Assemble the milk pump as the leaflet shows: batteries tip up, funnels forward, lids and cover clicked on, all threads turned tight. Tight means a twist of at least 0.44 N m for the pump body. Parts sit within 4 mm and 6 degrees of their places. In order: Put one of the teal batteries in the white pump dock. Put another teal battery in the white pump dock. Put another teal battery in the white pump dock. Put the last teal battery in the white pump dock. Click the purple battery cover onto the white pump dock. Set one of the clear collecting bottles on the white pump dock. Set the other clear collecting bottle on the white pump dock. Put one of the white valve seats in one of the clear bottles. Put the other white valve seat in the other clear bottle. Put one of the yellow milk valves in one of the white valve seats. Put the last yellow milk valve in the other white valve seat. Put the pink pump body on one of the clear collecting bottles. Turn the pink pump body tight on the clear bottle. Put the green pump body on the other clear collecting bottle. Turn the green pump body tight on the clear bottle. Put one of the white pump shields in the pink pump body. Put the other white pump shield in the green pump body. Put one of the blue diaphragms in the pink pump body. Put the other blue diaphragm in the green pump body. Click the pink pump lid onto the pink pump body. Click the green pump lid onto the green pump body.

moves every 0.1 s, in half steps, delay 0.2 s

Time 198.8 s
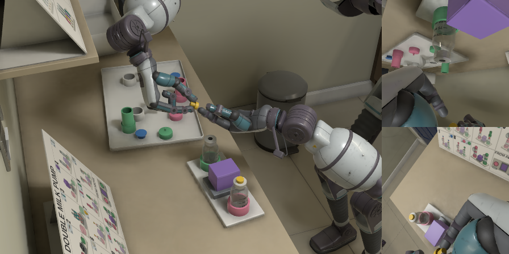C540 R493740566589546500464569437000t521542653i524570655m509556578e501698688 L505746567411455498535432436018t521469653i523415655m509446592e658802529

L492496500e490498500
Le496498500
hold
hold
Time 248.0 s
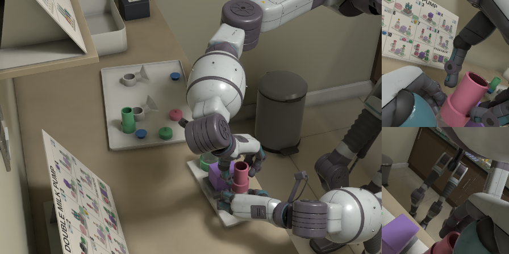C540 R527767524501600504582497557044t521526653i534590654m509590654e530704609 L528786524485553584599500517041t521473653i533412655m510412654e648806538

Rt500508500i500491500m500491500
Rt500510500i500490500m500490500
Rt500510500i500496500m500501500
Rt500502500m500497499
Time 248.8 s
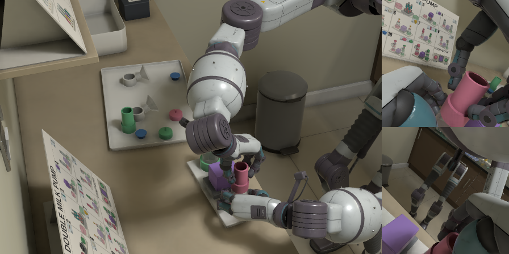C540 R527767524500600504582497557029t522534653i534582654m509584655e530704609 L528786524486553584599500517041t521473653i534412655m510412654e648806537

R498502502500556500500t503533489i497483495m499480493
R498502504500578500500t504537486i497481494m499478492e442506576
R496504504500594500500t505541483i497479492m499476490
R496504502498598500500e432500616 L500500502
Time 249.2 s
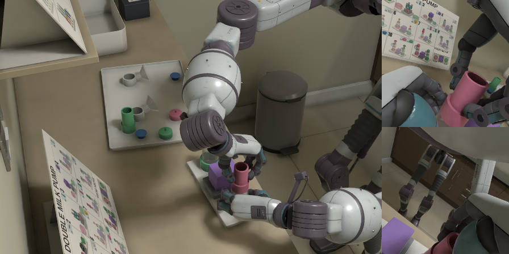C540 R527767524501600505595497531027t521534653i534581654m509583655e522706619 L528786524486553584599500517041t521473653i534412655m510412654e648806537

R498504502498600500500 Lt503467490i497518495m498517494
R498504504498600500500e444484622
R498506504496598500500e454470614
R498506504496592500500t511541483i497482494
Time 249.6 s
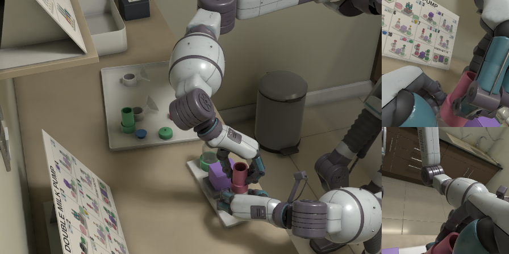C540 R527767525503600504592499460026t518535652i534579654m509584655e510703642 L528786524486553584599500517041t521473653i534411655m509411655e647805537

R496506502496584498500t516540484i497484495m497473489e480442576 Lt504470492i498521495
R498502498500490500500 L500502498500500500500
Rt523539484i497487495
hold
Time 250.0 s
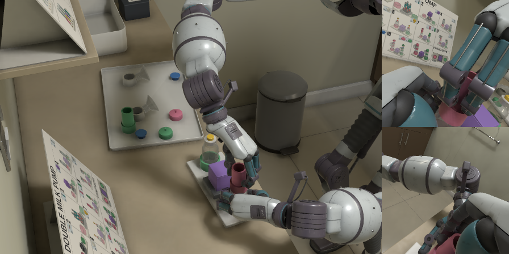C540 R527766525504600500556498417024t509536651i534575653m510586655e506698654 L528786524487553584599499515041t520470652i534409655m509409655e647805536

hold
L500500500
Rt518538485m499474489 Lt506469491m499519493
R496502498502506500500
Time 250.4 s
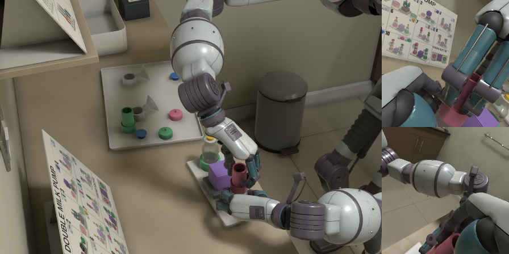C540 R527766525504600502571498430025t515536652i534577654m508585655e507700651 L528786524488553584599499515041t520472652i535411655m509410655e647805536

R498502498502510500500t518537486m500475490
R498502500500514502500
R498502502500514502500t518536486i497486495m499475490
Rt519535487 Lt508469492i496520494
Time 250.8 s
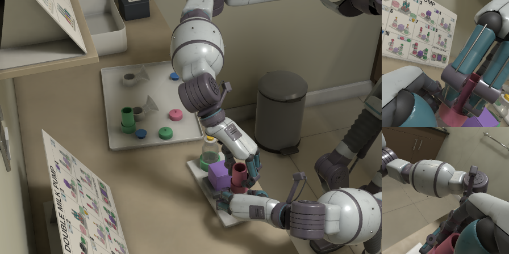C540 R527766525504600502569499428026t515535652i534577654m510585655e506700652 L528786524488553584599499514041t520472652i535411655m509410655e647805536

Ri496486495
Rt520535487
R500500500500500500500m498476490 L500500500500500500500
hold
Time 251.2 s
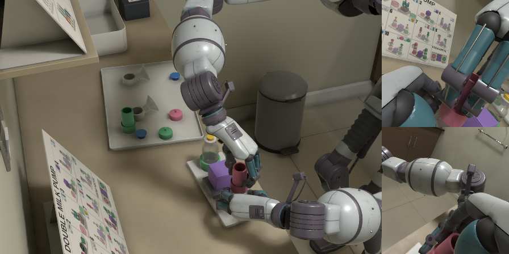C540 R527766525504600501567499426026t515535652i534577654m510585655e506699653 L528786524488553584599499514041t519472652i534411655m509410655e647805536

hold
Lt509468491
Rt519535486i497486495
Rt516531489i497488495m498478491 Lt509471493i498518495m499517494
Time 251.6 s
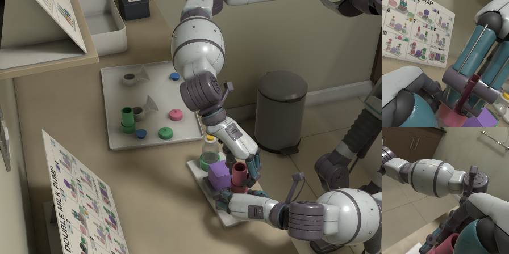C540 R528766525504600501568499427026t518535652i534577654m510585655e506700652 L528786524490553584599499512041t520472652i534411655m509410655e646804536

Rt508515497i499494499m499490497 L500500498500500500500t504487498i499508498m500508498
R500500500500500500500t498500500i500501500m500500501 L498498498500504498500t499500500i499500500m500500501
Rt498500500m500501500 L498498500500504498500t499501500i499500500m500499500
Rt499500500i500501500 L500498500i500499500
Rt500500499i500501500m500501499 Lt501500500m500499499
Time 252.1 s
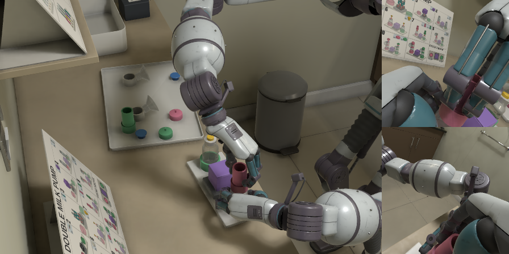C540 R528766525504600501569498428029t518533653i534578654m510586656e506700652 L527786524493554584600498509044t519474653i534410655m509409656e645803534

Rt501499500i500502500m500501500 Lt500501500i500498500m500498500
Rt501494500i500507500m500505500 Lt501505500i500494500m500495500
Rt503491500i499513500m500508499 Lt502510500i500491499m500492499
Rt503490500i499514500m499510499 Lt502508500i500493499m500494499
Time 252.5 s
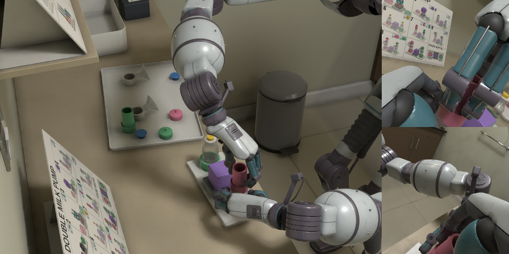C540 R528766525503600501569499427032t518532653i534580654m510588655e506700652 L528786524493554584600498509047t519475653i534408655m509407655e645803534

Rm499505500 Li500497500
Rm499501500
Ri500501501m500498500
Rt500499501m500498500 Li500501500
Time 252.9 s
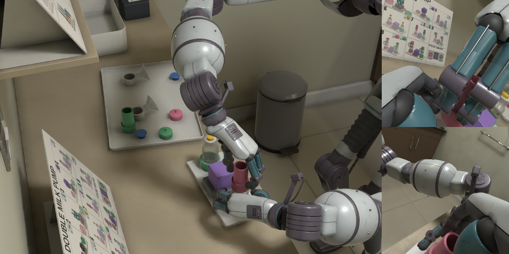C540 R527766525503600501568499427054t521522653i533595654m509597655e506700652 L528786524493554584600498510063t521483653i534400655m509400654e645803534

hold
R500482500500502500500 L502494488500496500500
R498458500500504500500 L506484470500492502500
R492428506500504500500e500456510 L508470452500492502500
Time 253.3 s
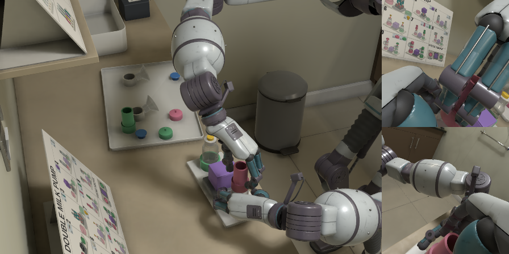C540 R527765525504600501568499427054t521521653i533595655m509595655e506699652 L528786523492554584599498511063t521484653i534401655m509400654e645803534

R482414516500504500500e498450522 L510462438
R460422534500506500500e494456540 L510462442
R436454554500508500500 L506476458
R420476568500512500500 L500484476
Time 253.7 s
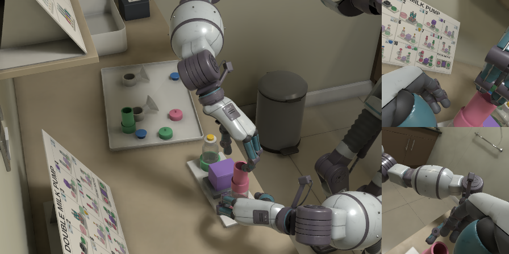C540 R523749529503600501565499424054t521521654i533595655m509595655e506690658 L530778511488553584599499514063t521484653i534401655m509400654e644798528

R416498574500512500500e486500576
R418508572500512500500e488504570
R420510570500512500500e490510566 L502500500
R420514570500512500500e492510562
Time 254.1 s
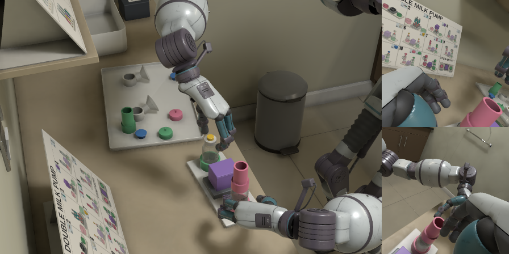C540 R505746544503600500558498419054t521521654i533595655m509595655e503690674 L529776508489553584599499514063t521484653i534401655m509400654e644797526

R418512570500512502500e496508564
R416516572500512502500e498510562
R416514572500512502500e500508558
R420518572500512500500e500516554
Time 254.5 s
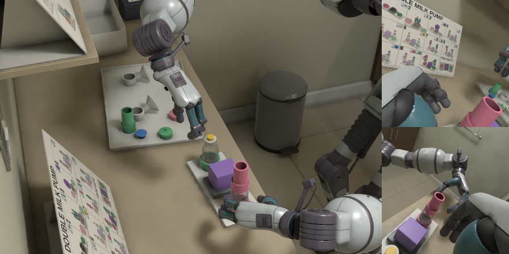C540 R487749559502600499551498414054t521521654i533595655m509595655e501692688 L530776508488553584599499514063t521484653i534401655m509400654e644797526

R420514570500512500500e502510550
R418516570500512500500
R418512568500512502500
R418516570500512502500e504510538
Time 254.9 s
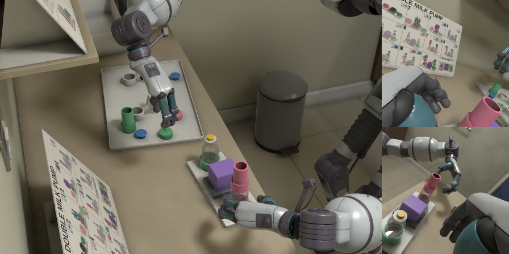C540 R470752575503600498542497410054t521521654i533595655m509595655e502695699 L530776508488553584599499514063t521484653i534401655m509400654e644797526

R418514570500512502500e504504532
R418514570500512502500e502512526
R420516570500512500500e502516522
R422520568500512500500e504512520
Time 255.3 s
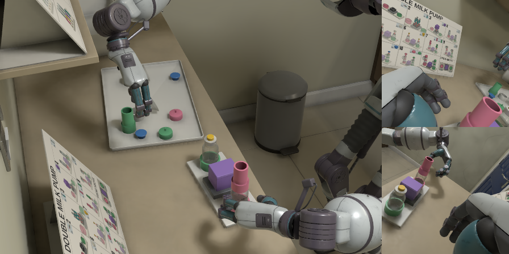C540 R452755590501600497534497406054t521521654i533595655m509595655e502698706 L530776508488553584599499514063t521484653i534401655m509400654e644797526

R424518564500512502500e500510510
R442526550500508502500e500514506
R464534532500504502500
R484526514502502502500
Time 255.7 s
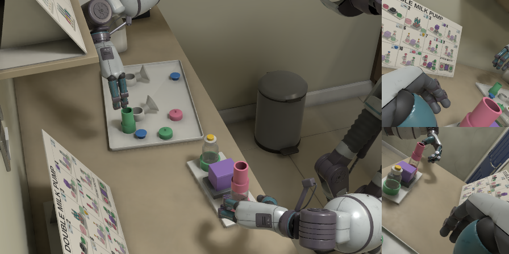C540 R436760604502600497527496404054t521521654i533595655m509595655e503701709 L530776508488553584599499514063t521484653i534401655m509400654e644797526

R494510504
hold
hold
R512492510
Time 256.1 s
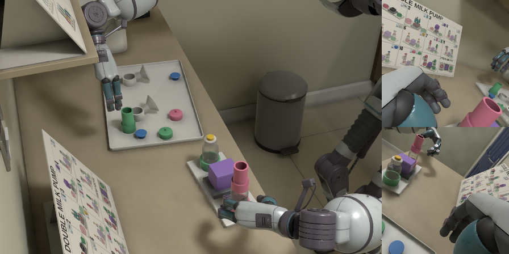C540 R434764605501600497526497403054t521521654i533595655m509595655e503703709 L530776508488553584599499514063t521484653i534401655m509400654e644797526

R524486524
R536480538
R542482546e518484568
R532500534
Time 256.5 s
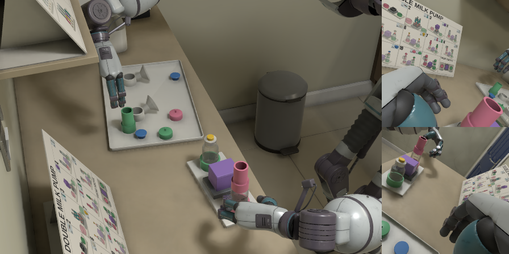C540 R438761610500600498526498403054t521521654i533595655m509595655e504701717 L530776508489553584599499514063t521484653i534401655m509400654e644797526

R516520516
R504524504500500498500
hold
hold
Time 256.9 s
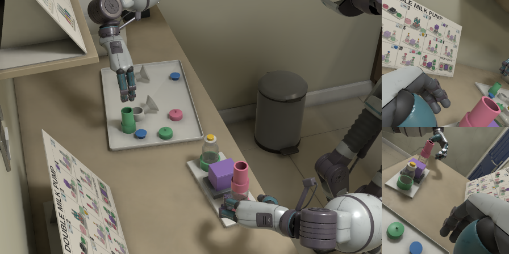C540 R443763615500600497526497403054t521521654i533595655m509595655e506701724 L530776508488553584599499514063t521484653i534401655m509400654e644797526

R502498500
hold
hold
R498522500
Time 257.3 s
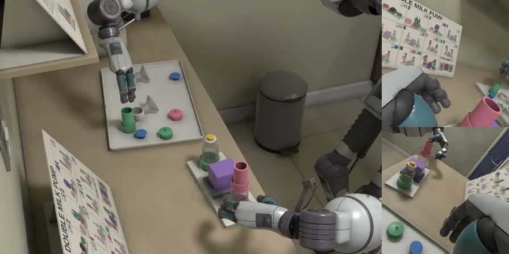C540 R443763615501600497526497403054t521521654i533595655m509595655e506701724 L530776508488553584599499514063t521484653i534401655m509400654e644797526

R498544500
R498564500
R500574500e498528494
R500582500e500528494
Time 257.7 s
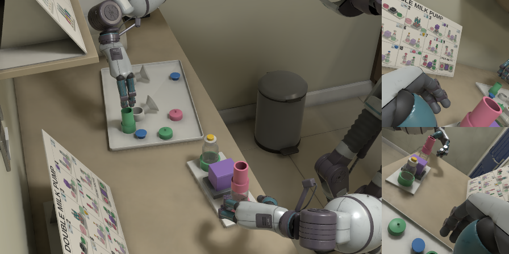C540 R443771615501600497526497403054t521521654i533595655m509595655e506705723 L530776508488553584599499514063t521484653i534401655m509400654e644797526

R500576500e500530494
R500556500e500524494
R500534500
R500512500
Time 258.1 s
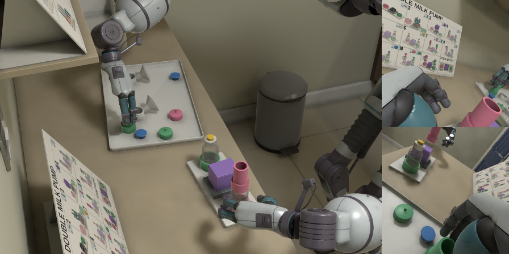C540 R443787615501600498526497403054t521521654i533595655m509595655e506711721 L530777508489553584599499514063t521484653i534401655m509400654e644797526

hold
hold
hold
Rt500502500i500498500m500498500
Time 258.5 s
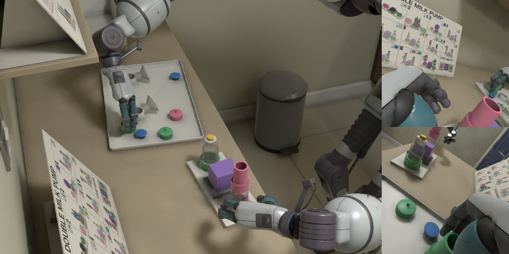C540 R443789615501600497526497403054t521521654i533595655m509595655e506712721 L530776508488553584599499514063t521484653i534401655m509400654e644797526

Rt500506500i500494500m500495500
Rt500509500i500491500m500492500
Rt500511500i500489500m500490500
Rt500510500i500494500m500493500
Rt500504500i500494500m500495500
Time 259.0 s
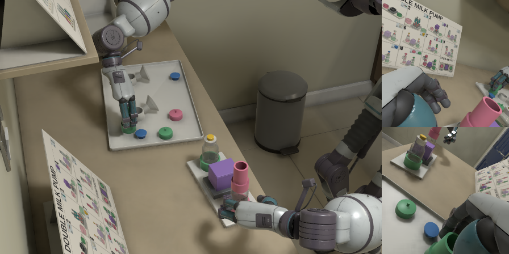C540 R443789615501600497526497403037t521529654i533586655m509587655e506712721 L530776508489553584599499514063t521484653i534401655m509400654e644797526

Rt501503499i500496499m500498499
Rt501512497i499492498m500494498
Rt502522493i499489496m499491496
Rt502524493i499488497m499491497
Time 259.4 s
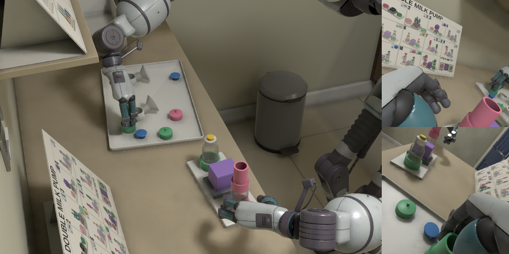C540 R443789615501600497526497403030t521532653i533582655m509583654e506712721 L530776508488553584599499514063t521484653i534401655m509400654e644797526

Rt503524493i499487497m499490497 L500496500
Rt503525493i498486496m500489496 L500474500
R502496498 L500448502500500502500
R506478496500496500500t502523493m500489496 L500418508494500506500
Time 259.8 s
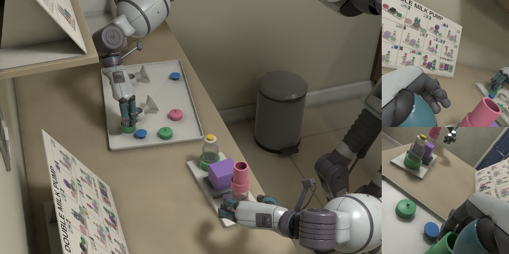C540 R443789615501600497526497403028t521534653i534582655m509582654e506712721 L530774508489553584599499514063t521484653i534401655m509400654e643796525

R514458490500488500500 L502404520486502514500
R536448474500470500500t502521494i498488497m500491497 L504422542472504530500e494504508
R560450456500450500500t502520494i498489497 L506458562460506542500e508530534
R572454446502440500500 L506488572454508546500
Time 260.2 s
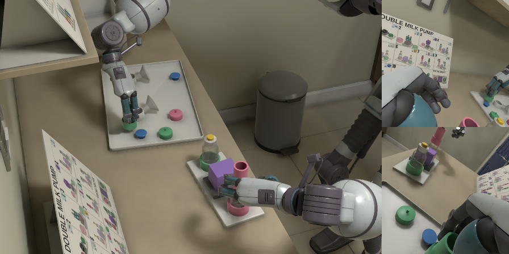C540 R447781612501600497536497407028t521534653i534582655m509582654e505710719 L530757512483561577598513512063t521484653i534401655m509400654e641794523

R572458444502436500500t502519495m499492497e486482434 L504504572452510546500
R574462446502436500500e486480428 L504518574450512544500
R574464446502436498500e488486422 L504524574450514542500
R574464446502436498500e492486422 L504526574448514540500
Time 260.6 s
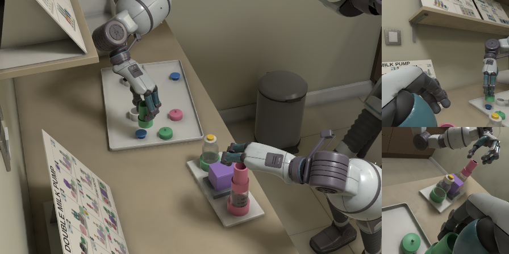C540 R462772601500600498574499433028t521534653i534582655m509582654e502707707 L530757527464576553588546494063t521484653i534401655m509400654e647803533

R574466446502438498500e492484416 L504528574446514538500
R574464444502438498500e496482414 L504526574444514536500
R576466444502436498500e500484412 L504528574444512532500
R576466444502436498500e504482412 L504530574442512530500
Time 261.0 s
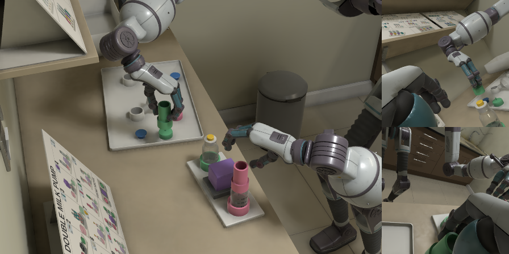C540 R478765589501600499596499473028t521534653i534582655m509582654e501703690 L530763542445579525570561463063t521484653i534401655m509400654e655810543

R576466444502436498500e508480412 L504530574440512528500
R576468444502436498500e510484408 L504530574438512526500
R574470446502438498500e514480412 L504530572438510524500
R568476450502442498500e518474420 L502532572438510522500
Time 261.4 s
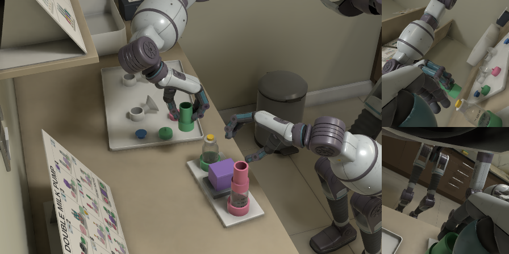C540 R495757577502600500598498521028t521534653i534582655m509582654e502699671 L530769557429570495553549431063t521484653i534401655m509400654e665814548

R560482456500450498500e518464428 L500532572438508520500
R540504472500468498500e514474452 L498534570438506518500
R520520486502484500500 L492534562442504516500i500499500
R506516496500494500500 L482528542458502510500
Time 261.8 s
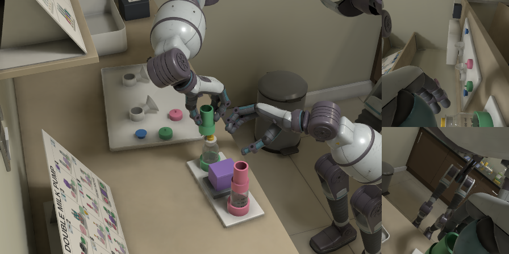C540 R508755568503600502584497554028t521534653i534582655m509582654e505694657 L529776571419550471543519412063t521484653i534401655m509400654e672816553

R500510500 L478526520474500506500
R498500500500500500500 L484512506488500502500
R500498498
hold
